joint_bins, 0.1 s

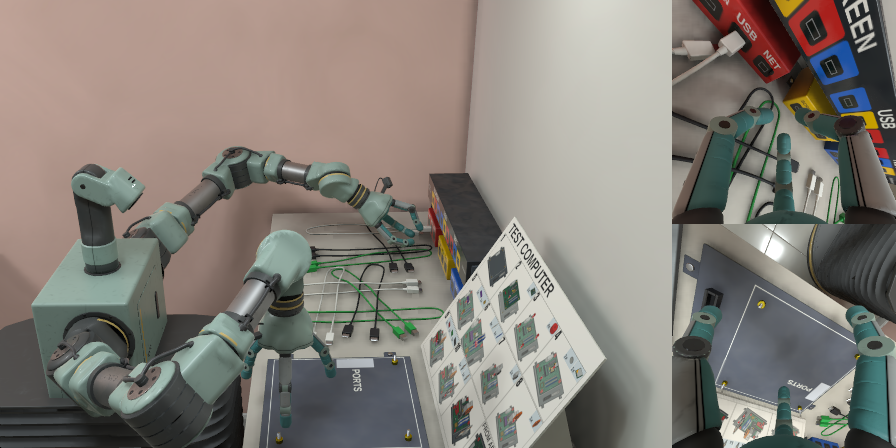R joints 123 53 -89 111 -113 138 100, 388 -271 83, 0 0 -100, 0 100 0, 142, tips 0 -82 147, 71 41 147, -71 41 147. L joints 122 59 -117 95 -119 49 23, 674 375 56, 81 -9 -57, 56 -12 82, 30, tips 0 23 146, 19 -11 146, -20 -12 147. Torso joints 83. Base. Camera 446 -1233 805, 2 91 -41, 100 -2 0

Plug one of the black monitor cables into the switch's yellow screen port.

128 128 128 128 128 128 128 255 128 128 128 128 128 128 128 128 128 122 131 136 118 164 130 80 54 128 128 128 128 128 128 128 128 128 128 128 128 128
